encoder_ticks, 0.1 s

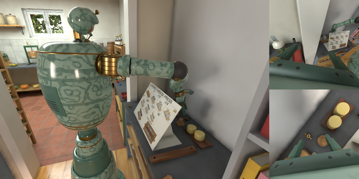R joints 88 61 -117 82 88 -79 -43, 468 -526 103, 5 -41 -91, -99 -14 1, 74. L joints 55 70 -18 103 -84 87 -65, 464 301 501, 40 -80 -45, -91 -40 -10, 110. Torso joints 398. Base. Camera -392 -657 593, 77 51 -38, 55 -83 -1
3052,2740,720,2977,3051,1153,1561,74,2678,2850,1840,3223,1096,3037,1306,110,398,0,0,2048

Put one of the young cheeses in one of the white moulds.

3040,2758,717,2968,3079,1135,1634,74,2678,2850,1840,3223,1096,3037,1306,110,398,0,0,2048
